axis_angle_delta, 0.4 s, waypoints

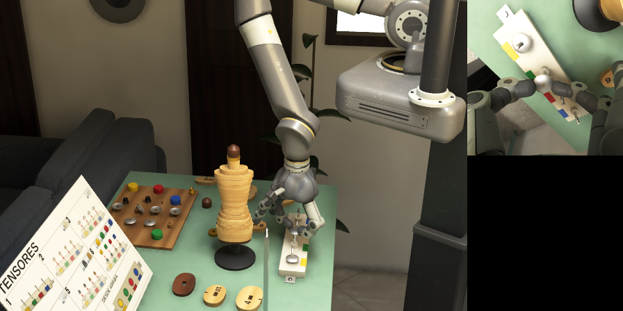R 237 173 71, 0 0 -100, 99 -14 0, 20, tips 0 -25 158, 30 104 172, 0 19 160, -30 103 172. Base. Camera -520 1336 981, 56 -69 -45, -78 -63 -1

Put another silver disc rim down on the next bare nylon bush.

position: 0.0 0.2 -0.1; rotation: 0.39 -0.63 -0.68 0.4; gripper: 0.6; thumb: 0.0 0.2 -0.1; index: 0.0 0.1 -0.1; middle: 0.0 -0.5 -0.2; ring: 0.0 0.0 0.0
base: 0.0 0.0 0.0
